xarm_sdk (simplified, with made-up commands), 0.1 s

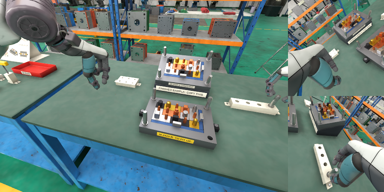R 846 -393 91, 0 0 -100, 70 71 -1, 29, tips 21 33 153, 34 82 154, 9 83 155. L 613 299 170, 0 0 -100, -99 16 0, 6, tips 21 -39 153, 23 -78 155, 9 -54 92. Base. Camera 259 25 426, 76 23 -61, 29 -96 0
right.set_servo_cartesian([845.6, -392.9, 91.0, -179.7, 0.0, 135.4])
right.set_gripper_position(205)
right.move_thumb(21.3, 33.3, 153.1)
right.move_index(33.6, 82.2, 154.4)
right.move_middle(9.1, 82.7, 154.8)
left.set_servo_cartesian([613.3, 299.2, 170.4, 179.9, 0.1, -99.3])
left.set_gripper_position(45)
left.move_thumb(21.2, -39.2, 153.0)
left.move_index(23.3, -77.6, 155.3)
left.move_middle(8.8, -54.1, 92.4)
base.move(0.0, 0.0, 0.0)

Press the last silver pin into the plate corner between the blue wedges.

right.set_servo_cartesian([845.2, -392.9, 72.3, -179.8, 0.1, 135.5])
right.set_gripper_position(176)
right.move_thumb(21.3, 36.8, 153.1)
right.move_index(33.6, 79.7, 154.4)
right.move_middle(9.1, 78.7, 154.8)
left.set_servo_cartesian([613.4, 299.0, 170.3, 179.9, 0.0, -99.3])
left.set_gripper_position(41)
left.move_thumb(21.1, -38.4, 153.0)
left.move_index(23.1, -76.8, 155.3)
left.move_middle(8.0, -54.2, 92.9)
base.move(0.1, 0.0, 0.0)
